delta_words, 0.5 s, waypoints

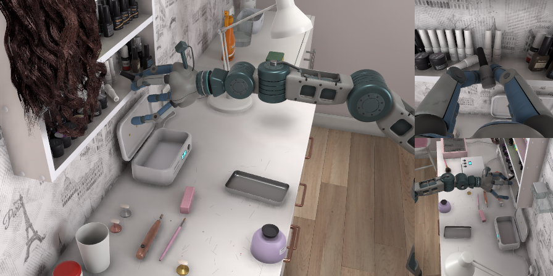R -166 537 1055, -95 20 23, 31 69 66, 75, tips 0 -11 158, 24 0 166, 0 83 158, -83 0 157. Camera 1612, 0 54 84, 100 -1 0

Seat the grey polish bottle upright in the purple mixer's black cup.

R right 97 down 25 near 36 tipnear 5 cw 2 tipright 11 close 2t500502499i496500499m500501500r500500500
